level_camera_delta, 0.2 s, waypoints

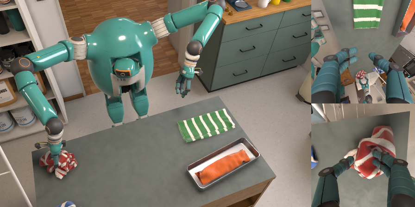R -486 1168 657, -22 96 -15, -32 7 94, 44, tips 0 -31 145, 12 30 147, -12 30 147. L 125 1022 957, -23 88 -41, 31 -34 -89, 26, tips 0 22 145, 12 -21 147, -12 -21 146. Base. Camera 2101, -1 76 66, 100 1 0

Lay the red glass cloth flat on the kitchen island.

R498513499500500500501t500500500i500500500m500500500 L500500500500500500501t500500500i500499500m500500500 B500500500
